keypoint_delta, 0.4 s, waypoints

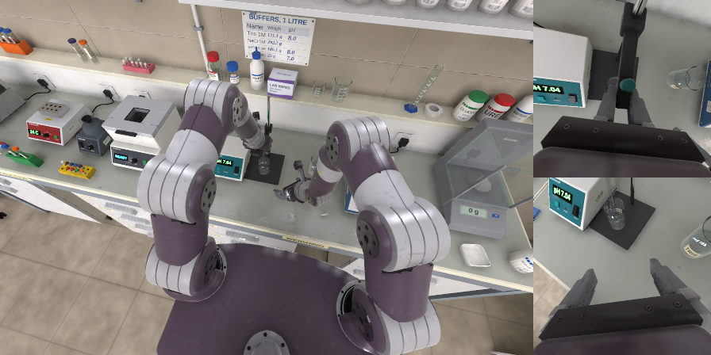R 82 750 424, -31 79 54, 87 0 50, 94. L -14 698 568, 19 90 40, 96 -9 -26, 24. Camera 885, 0 85 53, 100 0 0

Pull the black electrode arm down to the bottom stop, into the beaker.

R500500500 L498522499479501506523497494
